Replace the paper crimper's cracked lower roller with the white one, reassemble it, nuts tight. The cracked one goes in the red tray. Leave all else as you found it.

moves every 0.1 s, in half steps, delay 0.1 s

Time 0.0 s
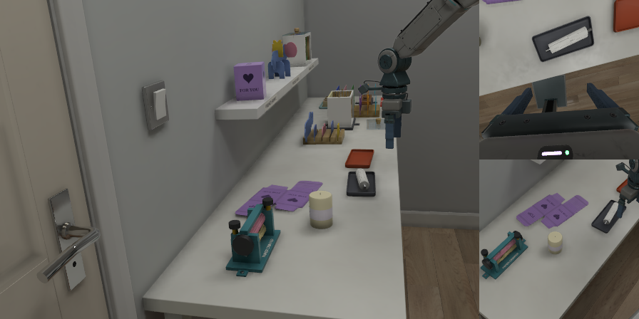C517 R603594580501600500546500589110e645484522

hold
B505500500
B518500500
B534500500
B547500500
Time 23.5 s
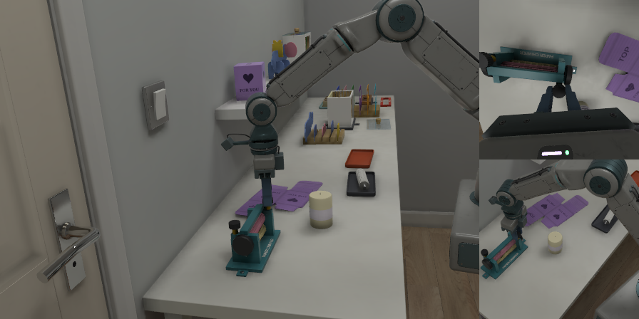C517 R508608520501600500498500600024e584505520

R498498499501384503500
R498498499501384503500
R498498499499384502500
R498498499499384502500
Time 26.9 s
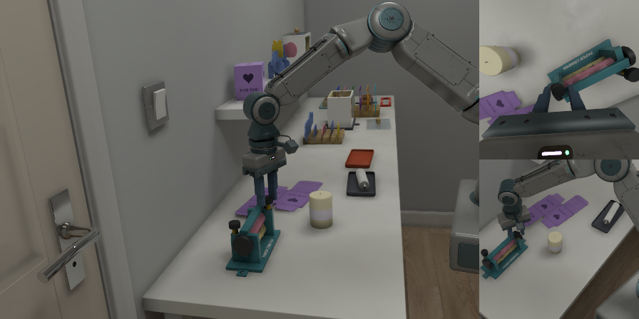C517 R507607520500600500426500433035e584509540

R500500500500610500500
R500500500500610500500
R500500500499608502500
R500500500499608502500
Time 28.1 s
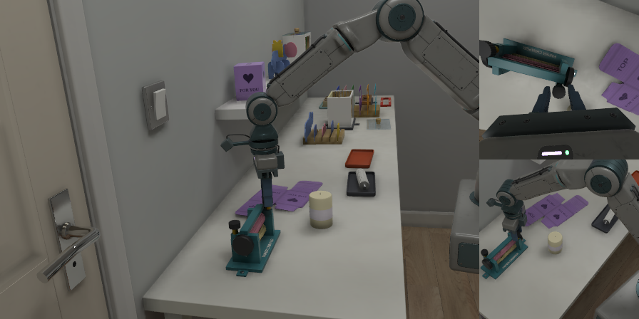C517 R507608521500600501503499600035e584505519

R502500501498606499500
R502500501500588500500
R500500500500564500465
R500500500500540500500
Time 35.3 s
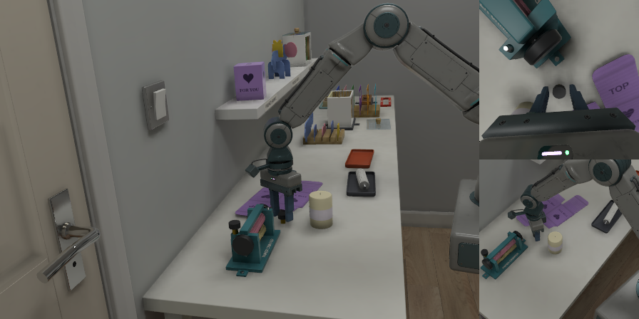C517 R518628541500600500438500579041e583510536

R500482500500524500500
R500470500500540500500
R501456498499556502500
R500448496499570502500
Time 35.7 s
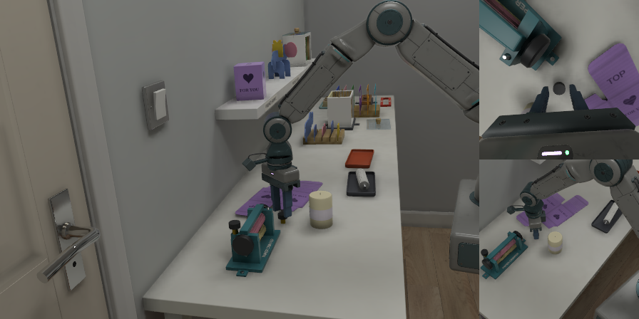C517 R517623541500600500456500590041e584508534

R496444492500576500500
R493444489500578500500
R489446483500578500500
R486454474498578499500
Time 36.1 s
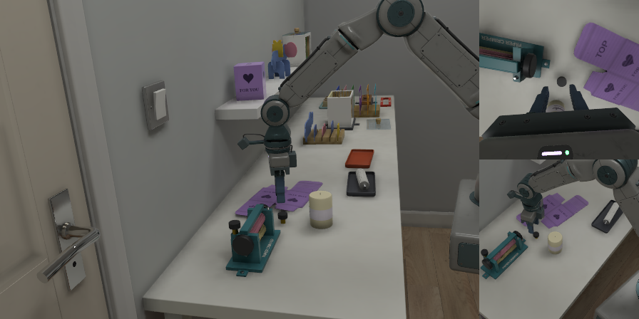C517 R516612539499600501509500600041e588502528

R479464464498576499500
R475476459500576500500
R472484453500578500500
R469490450500578500500
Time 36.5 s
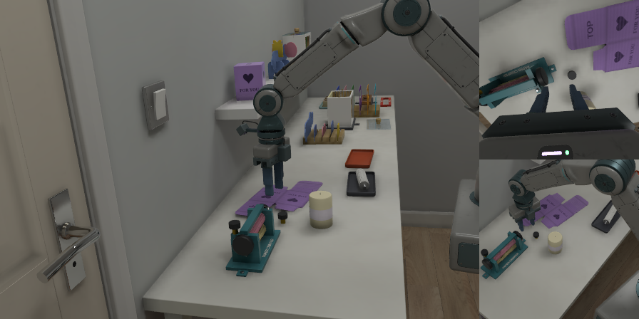C517 R512605531500600500559500580041e588501520

R468492450498578499500
R466494447499578502500
R468494448499578502500
R468494448500578500500
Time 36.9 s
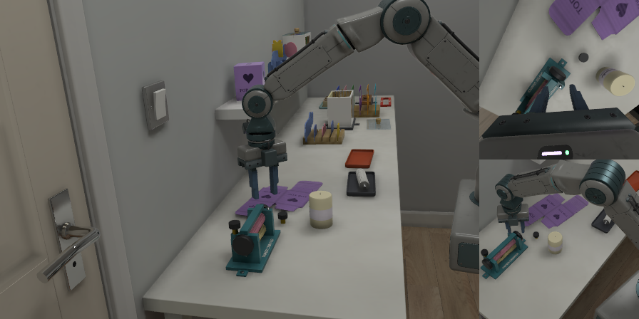C517 R505604521500600500593500537041e584504511

R468494450498578499500
R468494448498578499500
R468494448499578502500
R468494448500578500500
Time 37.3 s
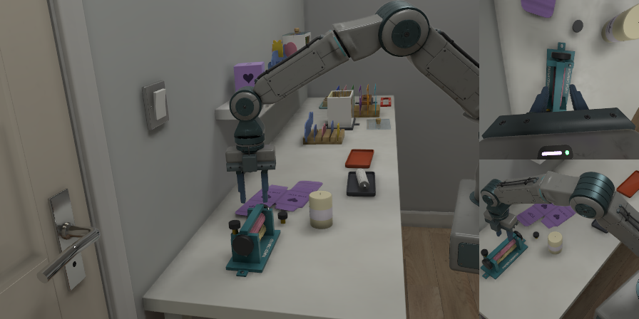C517 R499602510500600500598500482041e580509502

R468494448500578500500
R468494448500578500500
R470494448499576502500
R472494453499570502500
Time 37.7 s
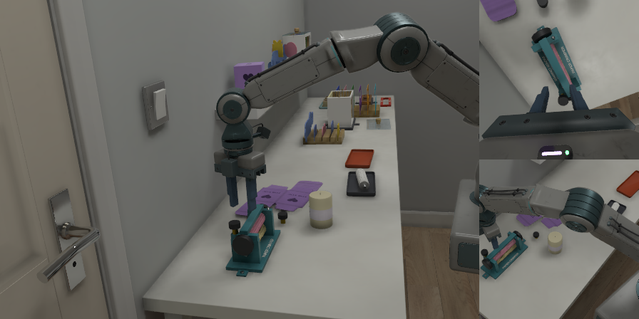C517 R492601499500600500574500433041e576515493

R476496461500560500500
R483496472500544500500
R489498483500526500500
hold
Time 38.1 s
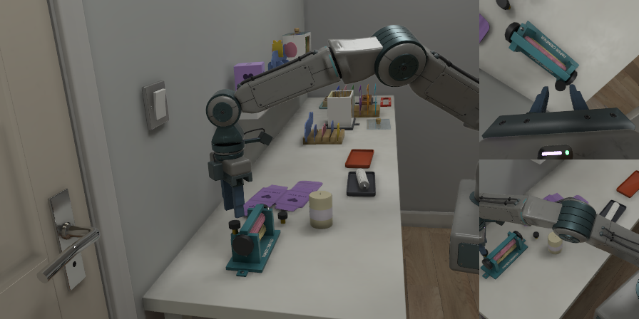C517 R487600492500600501543501410041e574521488

hold
hold
hold
R500500500500502500500
hold
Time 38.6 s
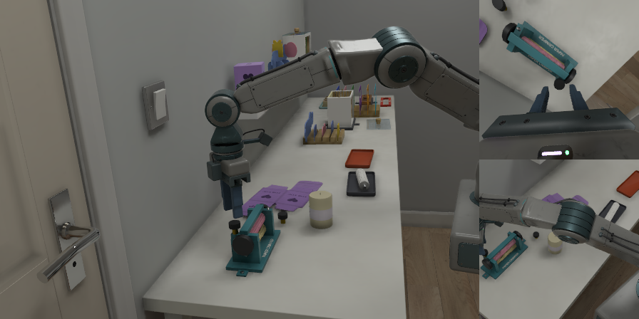C517 R487600491500600501541501409041e573522487

hold
hold
R502504501500502500500
R500510500498506499500
R500518500497514501500
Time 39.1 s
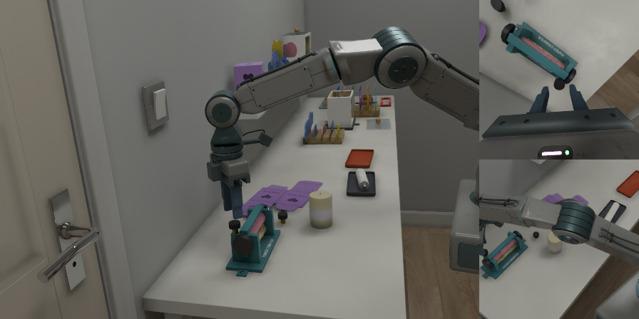C517 R487601491500600501540501408041e573522487

R499524502499522502500
R500528500500526500500
R500526500500524500500
R500520500500518500500
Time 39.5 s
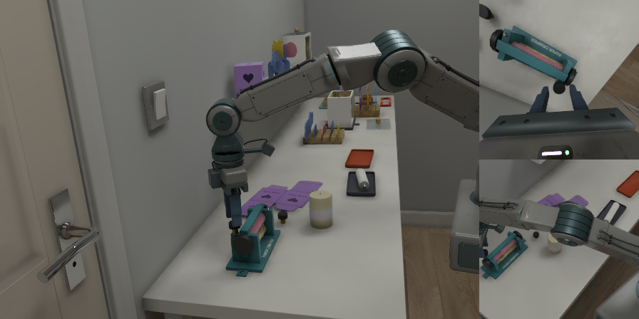C517 R487606491500600500525500403041e572523486

R500510500500512500500
R500504500
hold
hold
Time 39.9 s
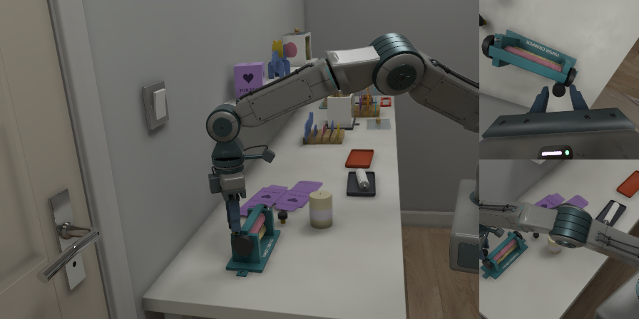C517 R487608491500600500518500402041e572525485

R502500501500500500460
hold
hold
hold
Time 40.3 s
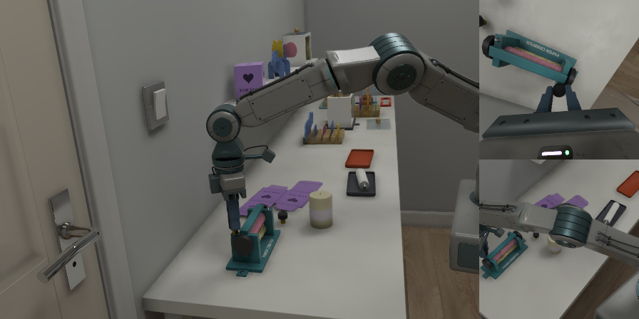C517 R487608491500600500518500402024e572525485

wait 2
R500500500500486500500
R500500500500470500500
R500500500500448500500
R500500500502430501500
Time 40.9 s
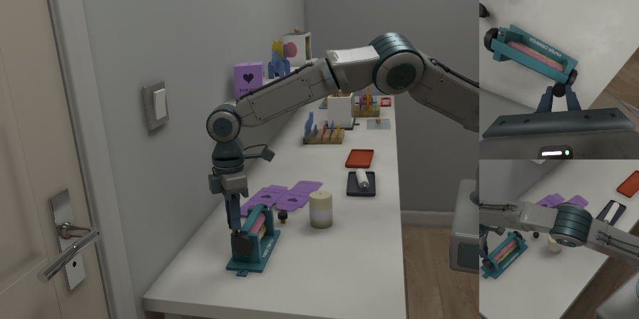C517 R487608491500600500531500405024e572524486

R499500502502410501500
R499498502502398501500
R499498502502390501500
R499498502502388501500
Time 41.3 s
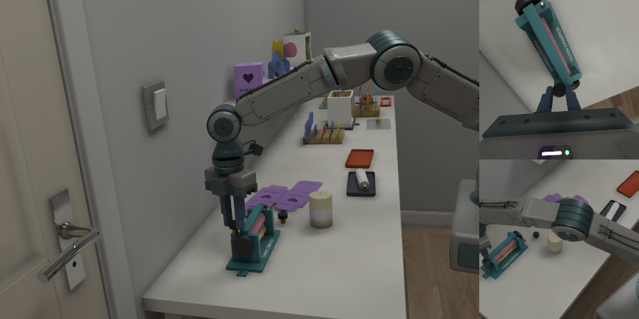C517 R487608491500600500583499444024e571523490

R499498502502388501500
R499498502501388503500
R499498502501388503500
R499498504501388503500
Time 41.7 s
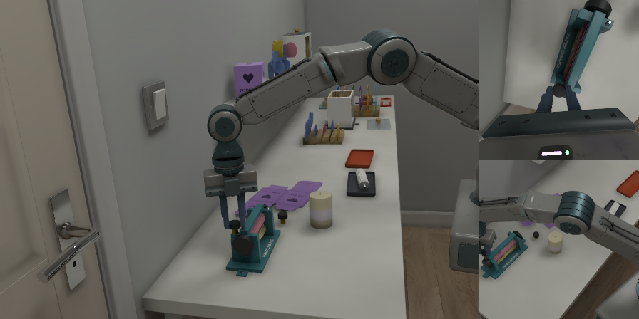C517 R487608491501600500598499520024e571522495

R499498504501388503500
R499498504501388503500
R497498503501390503500
R497498503501390503500
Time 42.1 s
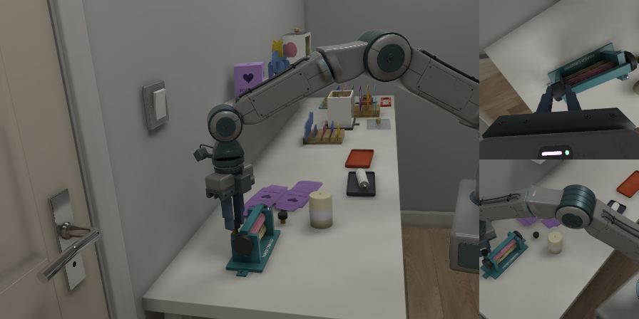C517 R488608491501600500554499584024e570521500

R497498503501388503500
R497498503501388503500
R497498503499388502500
R497498501499388502500
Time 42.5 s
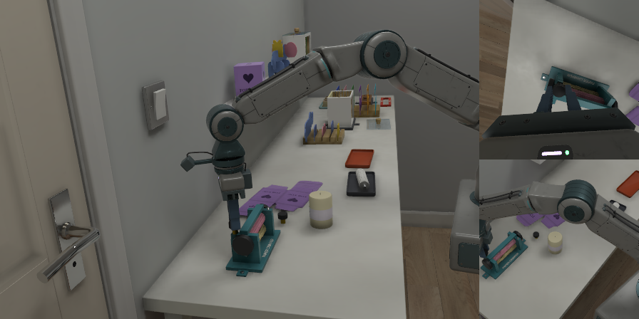C517 R488608491501600500478500597024e570522505

R497498501499388502500
R497498501499388502500
R497498501499388502500
R497498501499388502500
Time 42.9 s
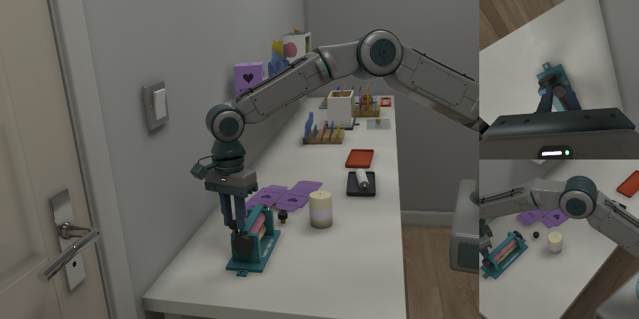C517 R487608491501600501415500552024e569522510

R497498501499388502500
R497498501499388502500
R497498501499390502500
R497498501499390502500
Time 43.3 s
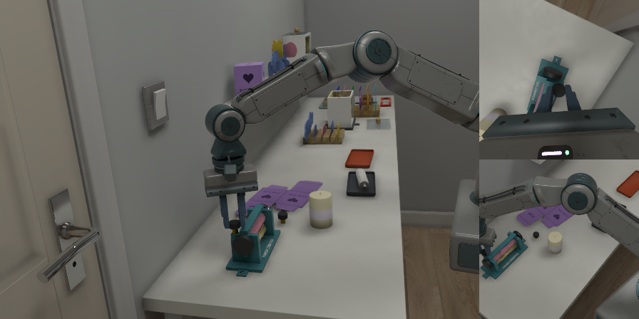C517 R487608491500600501403501475024e568524515

R497498501500388500500
R499498502500388500500
R499498502500388500500
R499498502500392500500
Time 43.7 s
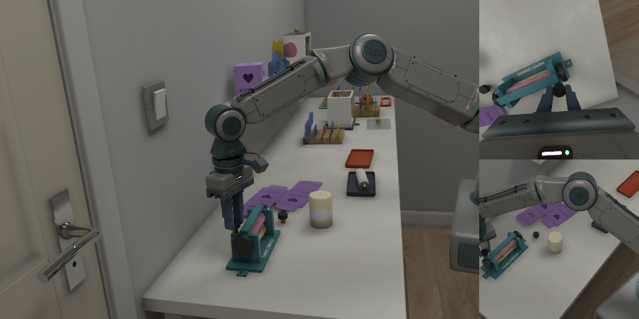C517 R487608491500600500450500414024e567526520

R499498502500410500500
R499498502500434500500
R499498502500464500500
hold
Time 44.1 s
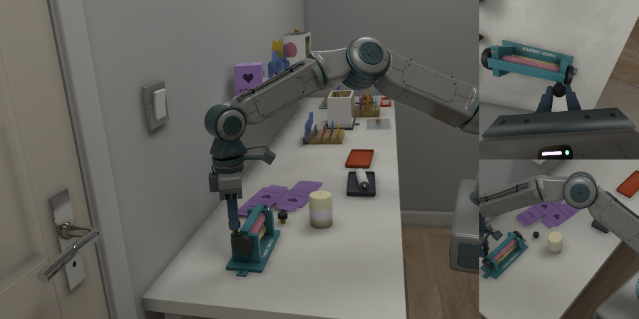C517 R487608491500600500506500400024e566528524

hold
hold
R500500500500500500500
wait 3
R499498502500506500511
R499498504500514500500
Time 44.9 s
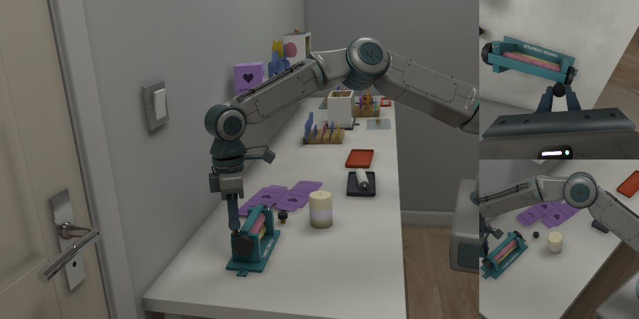C517 R487608491500600500509500400024e566528524

R501498503500532500500
R503502499500552500500
R503500499500578500500
R501500498500600500500
